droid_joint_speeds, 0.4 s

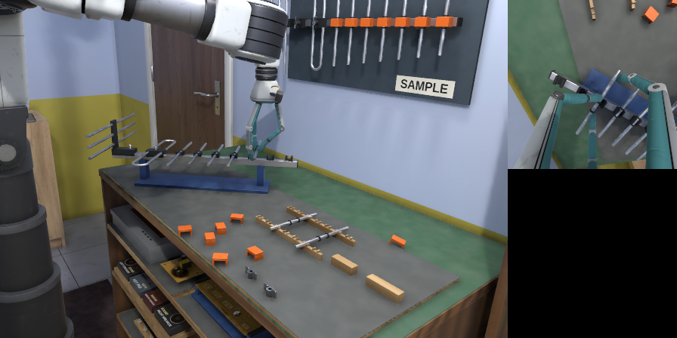R joints 77 19 -88 81 78 -85 -73, 639 -27 127, 0 0 -100, -72 70 0, 73, tips 0 16 188, 49 28 200, -48 28 200. Torso joints 487. Base. Camera -85 -903 453, 59 75 -32, 79 -61 2

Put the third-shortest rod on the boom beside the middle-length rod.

[-0.06, -0.02, -0.03, 0.05, -0.06, 0.04, 0.10, 0.66, 0.000, 0.000, 0.000, 0.000, 0.000, 0.000, 0.000, 0.000, 0.000, 0.000, 0.000, 0.000, 0.000]
